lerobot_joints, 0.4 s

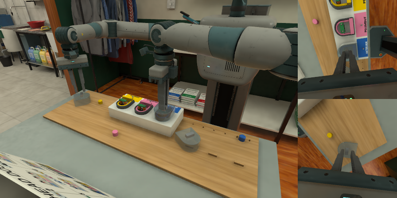R joints 102 74 -98 94 -87 93 -37, 548 -563 937, 0 0 -100, 83 -55 1, 25. L joints 99 3 -88 100 -81 91 14, 488 -110 970, 0 0 -100, -99 -12 0, 12. Torso joints 634. Camera 971 186 1327, -69 -52 -50, -59 81 -3
{"right_j1.pos": 102.1, "right_j2.pos": 74.3, "right_j3.pos": -97.8, "right_j4.pos": 94.2, "right_j5.pos": -86.9, "right_j6.pos": 93.3, "right_j7.pos": -36.6, "right_grip.pos": 20, "left_j1.pos": 99.1, "left_j2.pos": 3.2, "left_j3.pos": -87.6, "left_j4.pos": 100.4, "left_j5.pos": -81.0, "left_j6.pos": 91.2, "left_j7.pos": 14.3, "left_grip.pos": 9, "t1.pos": 634.3}

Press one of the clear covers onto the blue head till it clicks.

{"right_j1.pos": 100.3, "right_j2.pos": 74.5, "right_j3.pos": -98.3, "right_j4.pos": 94.9, "right_j5.pos": -87.6, "right_j6.pos": 91.1, "right_j7.pos": -36.2, "right_grip.pos": 20, "left_j1.pos": 99.1, "left_j2.pos": 3.1, "left_j3.pos": -87.5, "left_j4.pos": 100.2, "left_j5.pos": -80.9, "left_j6.pos": 91.3, "left_j7.pos": 14.2, "left_grip.pos": 17, "t1.pos": 634.3}
